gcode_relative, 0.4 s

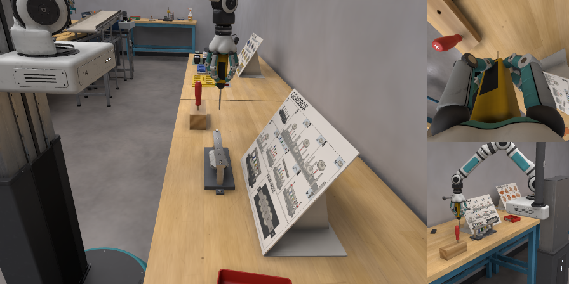R 528 305 1106, 1 1 -100, 5 -100 -1, 43, tips 0 -25 146, 25 -7 146, 18 27 146, -18 25 146, -26 -8 146. Base. Camera 481 -791 1372, 2 90 -44, 100 -1 3

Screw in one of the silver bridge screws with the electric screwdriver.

G91 G1 X-7.0 Y-94.0 Z5.1 A0.0 B0.0 C0.0 S28.2
M100 (index) 0.0 -1.2 0.0
